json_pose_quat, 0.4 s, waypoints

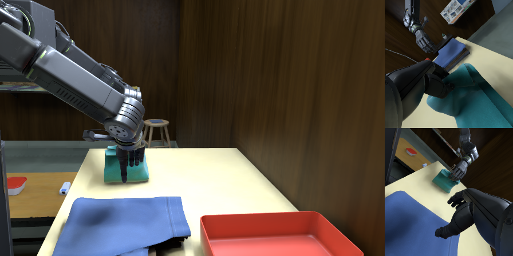R 394 -363 155, 2 14 -99, 9 99 14, 64, tips 12 1 105, 18 78 105, 3 78 105, -11 78 102, -23 77 91. L 382 -87 122, 0 -15 -99, 0 99 -15, 1, tips 15 -39 101, 19 -53 106, 4 -51 105, -11 -46 102, -23 -47 92. Base. Camera 419 -1160 454, 17 96 -23, 99 -16 4
{"right": {"position": [0.394, -0.363, 0.155], "rotation": [0.005, 0.045, 0.996, 0.072], "gripper": 0.064, "thumb": [0.012, 0.001, 0.105], "index": [0.018, 0.078, 0.105], "middle": [0.003, 0.078, 0.105], "ring": [-0.011, 0.078, 0.102], "little": [-0.023, 0.077, 0.091]}, "left": {"position": [0.382, -0.087, 0.122], "rotation": [0.000, -0.002, 0.997, -0.077], "gripper": 0.001, "thumb": [0.015, -0.039, 0.101], "index": [0.019, -0.053, 0.106], "middle": [0.004, -0.051, 0.105], "ring": [-0.011, -0.046, 0.102], "little": [-0.023, -0.047, 0.092]}, "base": [0.000, 0.000, 0.000]}

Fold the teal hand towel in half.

{"right": {"position": [0.394, -0.334, 0.154], "rotation": [0.003, 0.032, 0.998, 0.062], "little": [-0.023, 0.079, 0.091]}, "left": {"position": [0.382, -0.051, 0.156], "rotation": [0.000, 0.001, 0.993, -0.119], "gripper": 0.000, "thumb": [0.018, -0.068, 0.081], "index": [0.016, -0.029, 0.095], "middle": [0.004, -0.040, 0.100], "little": [-0.024, -0.048, 0.092]}}
